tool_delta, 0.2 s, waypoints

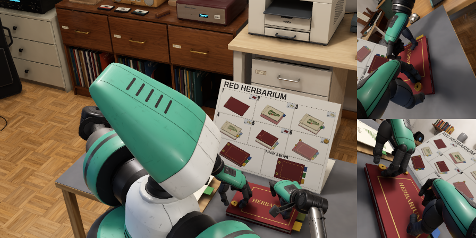R 239 1104 1120, -10 94 33, -28 -34 90, 30, tips 16 16 107, 16 78 108, 6 44 74, -10 40 66, -21 39 60. L 103 1097 1131, -1 100 0, -99 -1 10, 31, tips 14 -24 124, 24 -69 125, 6 -71 125, -10 -41 61, -22 -40 56. Base. Camera 1131, -4 56 83, 100 7 0

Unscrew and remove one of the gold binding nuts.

R500498505499500500501t500499501i500500500m500501501r500500500l500500499 L497499500501500541499t500501500i500500500m500500500r500500502l501501503 B500500500
